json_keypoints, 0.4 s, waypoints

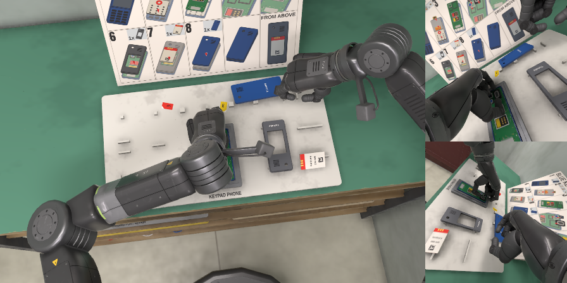R 571 -171 85, 0 0 -100, 26 97 0, 4, tips 17 33 107, 18 60 108, 6 44 74, -10 40 66, -21 39 60. L 529 -6 21, 2 -14 -99, -100 -2 -2, 13, tips 18 -27 107, 17 -67 108, 7 -44 73, -10 -41 63, -22 -40 58. Base. Camera 250 44 892, 30 -3 -95, -13 -99 -1
{"right": {"points": [570.8, -171.1, 205.4, 567.8, -182.7, 85.4, 574.0, -159.6, 85.4], "thumb": [17.2, 33.1, 106.8], "index": [18.2, 60.3, 108.0], "middle": [6.1, 43.9, 74.2], "ring": [-10.1, 40.4, 65.7], "little": [-21.2, 38.8, 59.7]}, "left": {"points": [526.5, 11.4, 140.0, 512.7, -6.0, 21.0, 545.8, -5.5, 21.6], "thumb": [17.8, -27.0, 106.6], "index": [17.3, -66.7, 107.8], "middle": [6.6, -43.6, 72.6], "ring": [-10.2, -41.4, 63.0], "little": [-21.7, -39.6, 57.9]}, "base": [0.0, 0.0, 0.000]}

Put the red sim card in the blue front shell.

{"right": {"points": [570.9, -171.2, 205.4, 566.4, -188.0, 85.4, 575.4, -154.4, 85.4], "thumb": [17.2, 24.1, 107.8], "index": [17.2, 69.3, 108.0], "middle": [6.0, 44.0, 74.5], "ring": [-10.2, 40.5, 65.3], "little": [-20.8, 38.7, 59.8]}, "left": {"points": [526.6, 11.7, 143.9, 512.7, -5.7, 24.8, 546.0, -5.2, 25.5], "thumb": [17.8, -26.9, 106.7], "index": [17.1, -66.7, 107.6], "middle": [6.6, -43.4, 73.9], "ring": [-10.2, -40.2, 65.2], "little": [-20.9, -39.4, 58.8]}, "base": [0.0, -0.2, 0.000]}
